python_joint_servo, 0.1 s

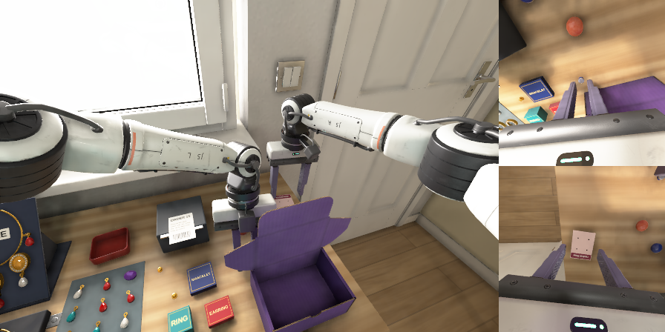R joints 90 17 -98 48 -84 84 -151, 618 -174 65, 0 0 -100, -4 100 0, 72. L joints 102 -5 -126 68 -47 70 59, 428 -34 29, -26 -1 -96, 6 -100 -1, 25. Torso joints 282. Base. Camera 157 -10 515, 80 -9 -60, -11 -99 0
right.servo_j([1.572, 0.293, -1.717, 0.845, -1.474, 1.463, -2.635])
right.gripper.move(0.072)
left.servo_j([1.787, -0.088, -2.201, 1.185, -0.821, 1.213, 1.037])
left.gripper.move(0.025)
torso.move(0.282)
base.move(0.000, 0.000, 0.000)

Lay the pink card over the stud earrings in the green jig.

right.servo_j([1.574, 0.294, -1.717, 0.846, -1.474, 1.464, -2.635])
left.servo_j([1.766, -0.091, -2.206, 1.180, -0.835, 1.199, 1.039])
